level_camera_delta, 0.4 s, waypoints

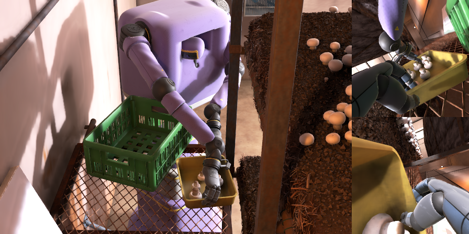R 89 1133 1335, -44 85 -29, 23 -21 -95, 11, tips 17 26 106, 26 52 107, 7 52 107. L 116 1123 1593, -13 89 -45, -19 42 89, 9, tips 17 -27 105, 26 -51 107, 7 -51 107. Camera 1168, -1 51 86, 100 2 0

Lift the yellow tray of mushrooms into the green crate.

R500500500500500500490t499506500i500493500m500499500 L500500500500500500491t500494500i500506500m500506500
